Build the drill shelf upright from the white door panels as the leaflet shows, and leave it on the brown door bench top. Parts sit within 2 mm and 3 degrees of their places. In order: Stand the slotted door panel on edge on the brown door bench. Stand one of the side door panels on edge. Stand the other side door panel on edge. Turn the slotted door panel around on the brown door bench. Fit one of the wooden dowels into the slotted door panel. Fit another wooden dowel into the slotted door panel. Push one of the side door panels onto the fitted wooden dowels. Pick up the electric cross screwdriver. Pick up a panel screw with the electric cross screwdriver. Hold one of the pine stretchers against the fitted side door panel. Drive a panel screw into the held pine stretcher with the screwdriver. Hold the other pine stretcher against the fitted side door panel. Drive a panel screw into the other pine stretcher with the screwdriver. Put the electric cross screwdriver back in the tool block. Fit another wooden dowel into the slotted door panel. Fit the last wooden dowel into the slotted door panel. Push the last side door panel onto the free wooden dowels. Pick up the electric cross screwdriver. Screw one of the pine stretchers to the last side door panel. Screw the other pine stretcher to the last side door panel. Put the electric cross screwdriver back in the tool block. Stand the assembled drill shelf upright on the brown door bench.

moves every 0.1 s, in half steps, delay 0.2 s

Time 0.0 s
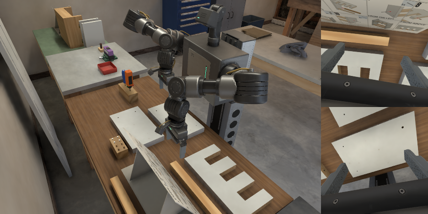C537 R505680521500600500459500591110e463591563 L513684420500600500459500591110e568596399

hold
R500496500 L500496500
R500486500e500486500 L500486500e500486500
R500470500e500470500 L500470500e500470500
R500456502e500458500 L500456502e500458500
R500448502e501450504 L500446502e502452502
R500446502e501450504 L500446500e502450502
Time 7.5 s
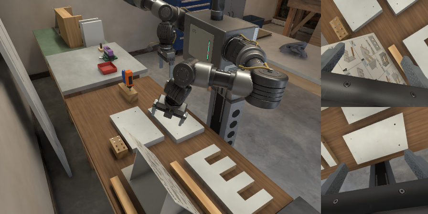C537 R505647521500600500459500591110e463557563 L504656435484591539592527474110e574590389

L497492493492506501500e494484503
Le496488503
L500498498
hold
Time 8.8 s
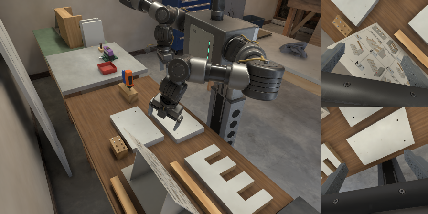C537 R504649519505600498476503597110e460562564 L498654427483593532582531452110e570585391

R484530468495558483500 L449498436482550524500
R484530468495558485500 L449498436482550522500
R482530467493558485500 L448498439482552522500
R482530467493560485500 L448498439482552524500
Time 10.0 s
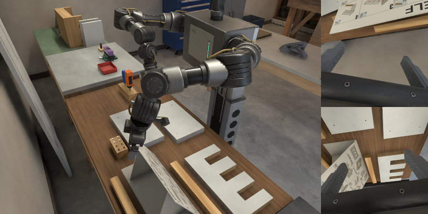C537 R493666500520593470581502559110e447591572 L471653396471592526497527404110e551580398

R478528468493558485500
R478528468493558485500
R478530470495558483500 L500498500
R478530470495558483500
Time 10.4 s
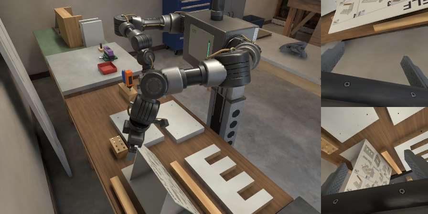C537 R488673493515590458598492518110e446600573 L470653395471592526495526403110e550580399

R476530468495560485500e502532489
R476528470495558485500
R476528470495558485500
R476530470493558485500
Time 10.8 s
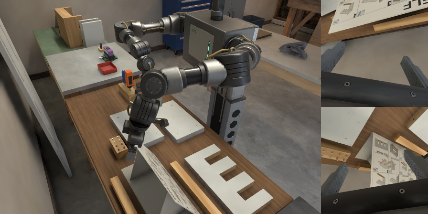C537 R483679486506587451595480478110e446609572 L470653395471592526495525403110e550580399

R476530470493558485500
R476530472495558485500
R474530472495560485500
R476530472495558485500
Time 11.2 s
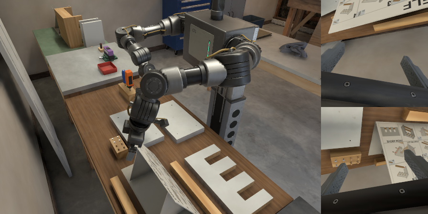C537 R478685480495585447576469443110e448616568 L470653395471592526495525403110e550580399

R477530474495558485500
R479526475495552487500
R480524479496546489500
R485518485496536491500
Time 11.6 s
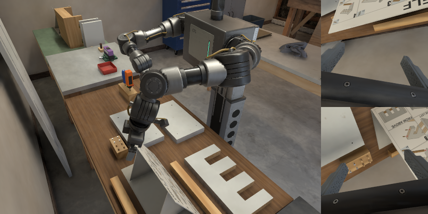C537 R473691475484584448548461422110e452622562 L470653395471592526495525403110e550580399

R492512489497524494500
R495506495500512498500
R498502498500504498500
hold
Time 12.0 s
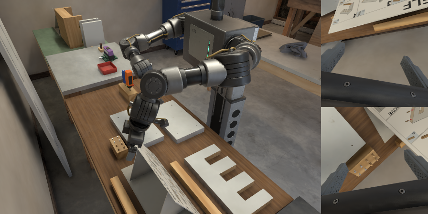C537 R469695471476584452518455412110e455626557 L470653395471592526495526403110e550580399

hold
hold
B499500503
B496500514
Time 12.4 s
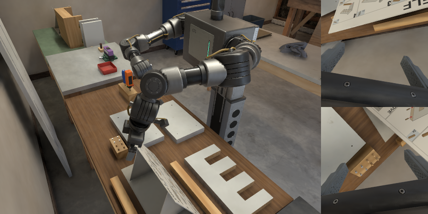C537 R469696471476584452516455412110e455627557 L470653395471592526495526403110e550580399

B491500528
R506498499 L508498499 B487500542
R510496498500500502500 L512498498 B483499554
B480499564
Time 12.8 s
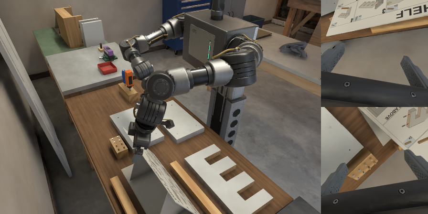C537 R473696467478584451520455413110e456627553 L478653392470592525499525403110e558580399

L506498499 B479499569
B478498572
R498500500 B478498572
B479499566
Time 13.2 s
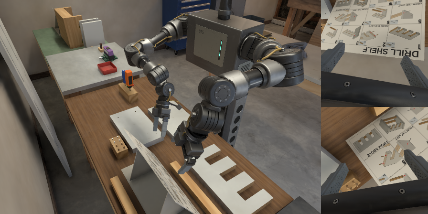C537 R495696455485584448534455417110e465627533 L511653381466592520514526404110e594580401

B481499557
R496500503 B484499551
L494500501 B488499539
B492500523
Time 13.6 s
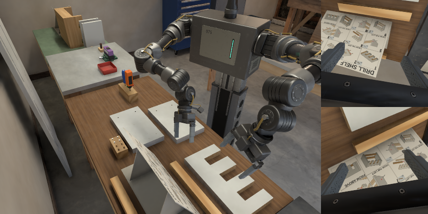C537 R528696443497584446552455427110e478627515 L561653375462592511536526410110e632580412

R494502499 L492502500 B496500509
R492502501 L490500500
R494500501
L498500500
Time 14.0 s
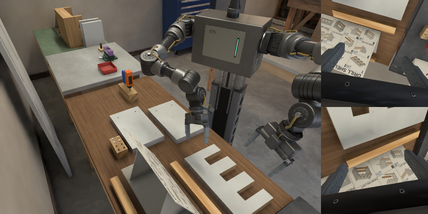C537 R540696441502584446558455432110e485627508 L578653376462592508543526413110e646580418

hold
hold
hold
hold
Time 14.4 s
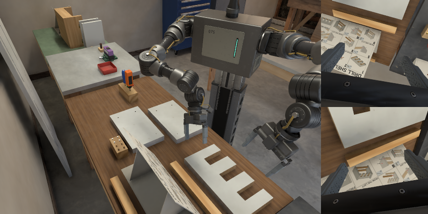C537 R539696441502584446557455432110e484627509 L577653376462592508543526413110e645580418

hold
L500516500
L500538502
L502570502
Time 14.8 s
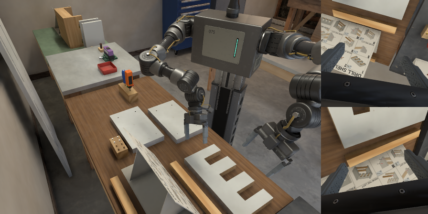C537 R539696441502584446558455432110e484627509 L577653376462592508543526413110e645580418

L500594500
L500620500
L498630500
L498628502
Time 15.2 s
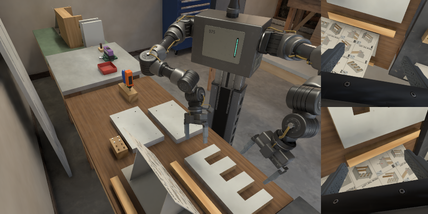C537 R539695441502584446558455432110e484627509 L577666376462592508543526413110e645587416

L498612502
L500582500
L500554500
L498526500
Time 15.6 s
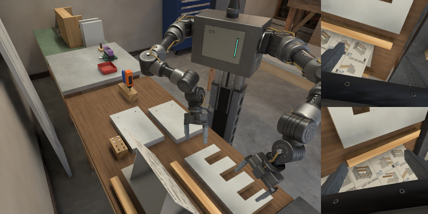C537 R539696441502584446558455432110e484627509 L577691376462592509543526413110e642602414

L500510502
hold
hold
hold
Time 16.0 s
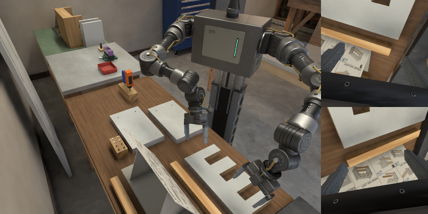C537 R539696441502584446558455432110e484627509 L577698376462592508543526413110e641607414

R500512500 L498510500
R500526500 L498524500
R500548500 L498548500
R500566498 L498566500
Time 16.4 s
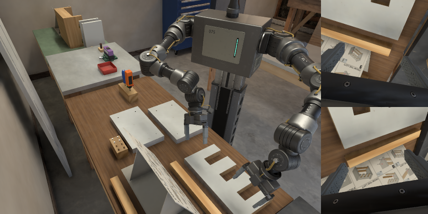C537 R539697441502584446558455432110e484627509 L577699376462592508543526413110e641607414

R500582498 L498582500
R500588498500502500500 L496588501
R502584498 L498584502
R503572495 L496572503
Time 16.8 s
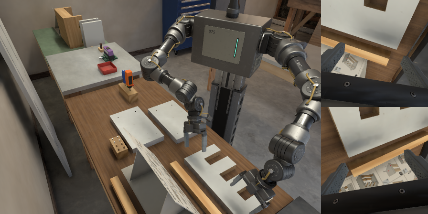C537 R539711441502585447557455431110e486635511 L576713376462592509543526413110e637615415

R503558495 L499558504
R503540495 L499542504
R501526496 L498528502
R502518498 L498518502
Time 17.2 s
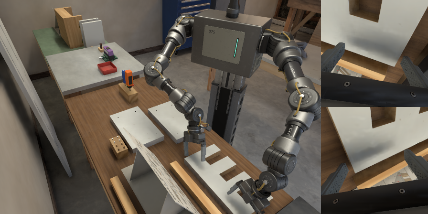C537 R539725439501585447557456431110e489644513 L576727377462592509543526413110e631627417

hold
hold
hold
L500500500500502500500
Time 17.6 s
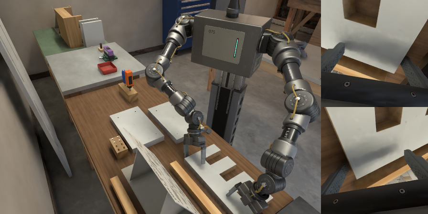C537 R540728439501584447557455431110e491646513 L575730377462592508543526413110e629630418

hold
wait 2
R502500498 L498498502
R503500495 L497498505
R506500491 L494500509
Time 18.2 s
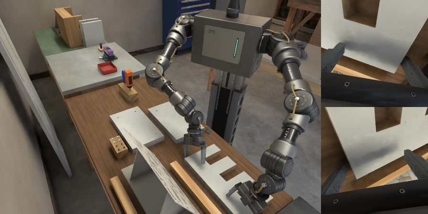C537 R540728439501584446557455431110e491646513 L575730377462592509542526413110e629630419

R508500488 L494500511
R508500486 L492500514
R511498484 L489500518500500502500
R513498481 L486500521
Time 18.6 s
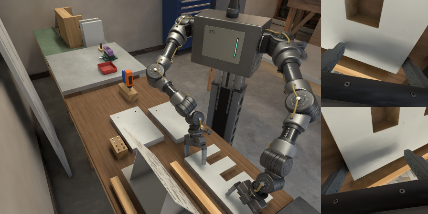C537 R540728438501585447557456431110e492646512 L575730378462592508543525413110e630630418

R514496479 L484498521
R515492481 L484494521507504503500
R515486481e498492498 L482488522509506506500
R515478481e493488497 L482476522514506510500
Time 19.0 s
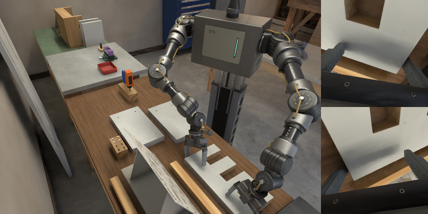C537 R540729437499587450557460429110e495646510 L575731378463593505544522413110e632629418

R515466483 L484464521516508511500
R515454485 L486452521519510513500
R515444483 L486442521521510516500
R515434483 L486432521523510516500
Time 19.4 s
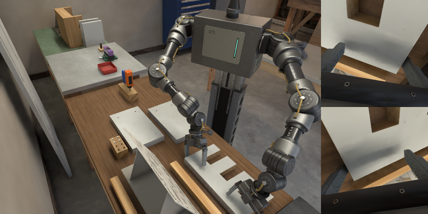C537 R540727437499587450557460428110e494644510 L576728378461592510543527414110e632628418

R515426483 L486424521521510514500
R515416483 L484418521516508511500
R515412483489498494500 L482414522
R515408483 L482412522509506506500
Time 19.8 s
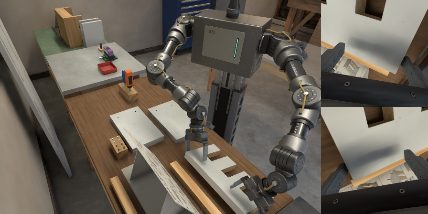C537 R540718437499587450558460429110e492639508 L577718378457588519538537416110e633622416

R513408483 L482414522
R513416483e486452492 L482420524
R513422485 L480426524
R515428485 L482432524
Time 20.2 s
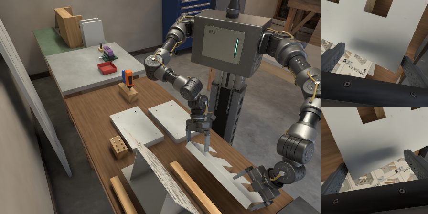C537 R540701437499587450558460429110e490630506 L577701377456587522537540416110e637612415

R517434484 L482440524
R515444485 L482448524
R515452485 L482456524
R515460485 L482466524
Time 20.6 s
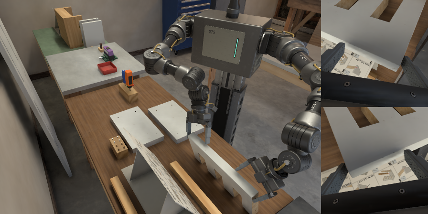C537 R540689437498587450558460429110e490621504 L577689377456587522537540416110e641604414

R518468486 L484474525
R518476488 L484482525
hold
hold
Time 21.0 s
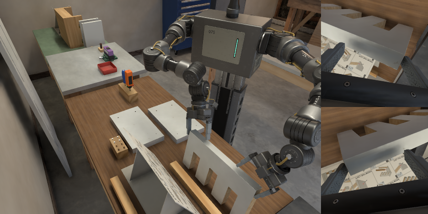C537 R540684436499587450558460429110e490618503 L576683377456587522537540416110e641600415

hold
R516490487 L480496524
R516494487 L482502524
R516500487 L482508526
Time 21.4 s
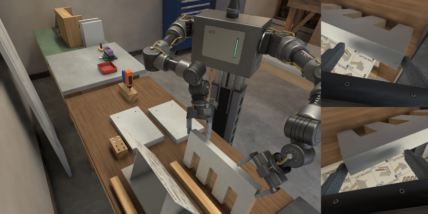C537 R540684437499587450557460429110e490618504 L577683377456587522537540416110e641600415

R516504487 L482510524
R515506485 L482512524
R513504485 L480510522
R509498484 L475506521
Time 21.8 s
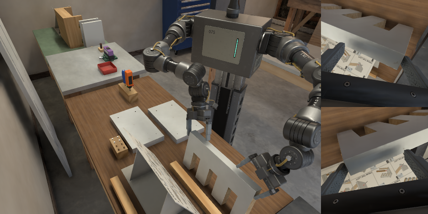C537 R540686437499587450557460429110e490620504 L576685377456587522537540416110e641602414

R505498483 L472500522
R500500480 L469500518
R498500476 L464498515
R495502474 L462498515
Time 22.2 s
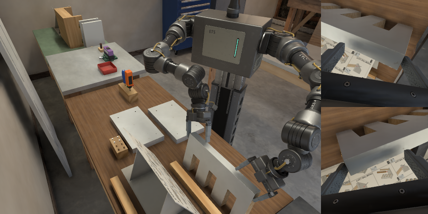C537 R540688436499587450558460429110e490621504 L576688376456587522537540416110e639603414

R496502476 L462498515
R498504478 L465498517
R500504480 L466498517510506508500
R503504481 L469498520
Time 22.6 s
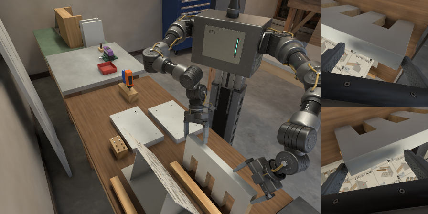C537 R536688434498587450558460429110e489620505 L573688375456587522537540416110e634604415

R507502482 L473498521
L478498523
hold
hold
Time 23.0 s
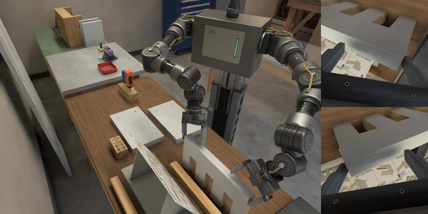C537 R534688433498587450558460429110e488620505 L571689373455587522537540416110e631605415

R512502490 L482498522
R509502494 L485498517
R506502499 L488498512
R501502506 L493498505
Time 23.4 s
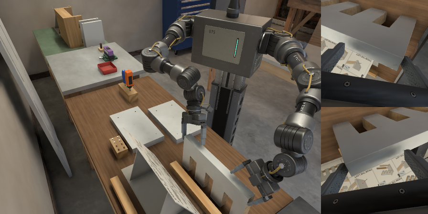C537 R534688433498586450558460429110e488621505 L571689373455587522536541416110e630606415

R498502513 L498498498
R492502514 L505500493
R490500514 L508500490
R494498511 L506498491
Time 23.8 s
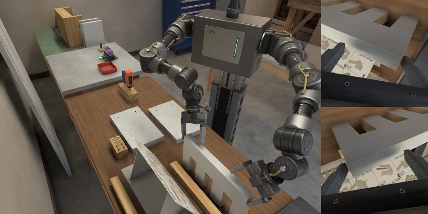C537 R534688434501585447557456431110e485622507 L570688373454585526534544417110e627607415

R497488507 L505488493
R497474505 L502476498
R493454505 L500458500
R486444513502498498500 L497446505
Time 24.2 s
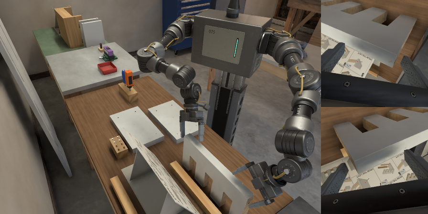C537 R532687436501584446557455431110e482622509 L571687371453584527533545417110e625608416

R466450525504494497500 L485440519502496498500
R442470537505490495500 L471444538505492495500
R412498553507486493500 L447456565507490493500
R394522565508482490500 L432470584507488493500
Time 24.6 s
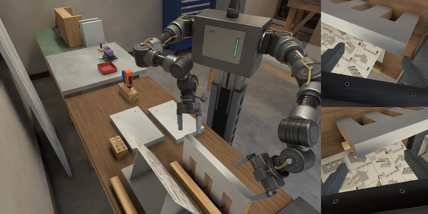C537 R528677440504585447558455432110e478616511 L570677373453585526535545418110e628600415

R383534571510480488500 L421480598508484490500
R380536574512480488500e416516614 L418484605510482490500
R382538573512480488500e431508609 L417486607510484490500e484496501
R380538574510480490500 L417486607509484492500e470494504
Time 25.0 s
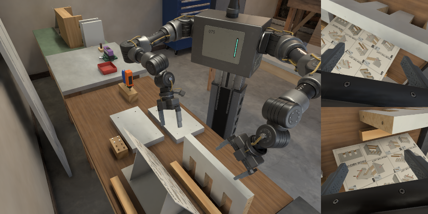C537 R507681453516587454563455437110e460619529 L556671390456586526546546424110e633595415

R378538574510480490500 L417486607509482492500
R380538574510480488500 L417488607511482492500
R389534568510482490500 L416488605510484490500
R401530559509484492500 L418488603510484490500
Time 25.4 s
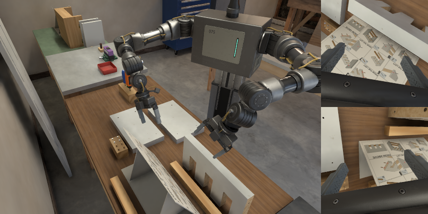C537 R486688466527589462568455442110e448621550 L542669410458587526556547432110e628595416

R427522544507488493500 L426488595509484492500
R451516532505492495500 L436490583509486494500
R477506517 L453492562505490495500
L469494540504494497500
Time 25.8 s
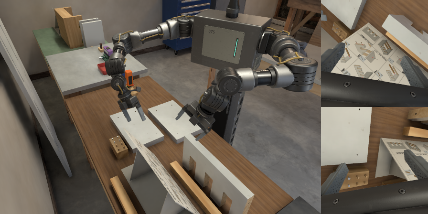C537 R465695479538588471571452448110e445620559 L524666433461588527568547444110e614596418

R500500500 L486496521
L495500507502498500500
hold
hold
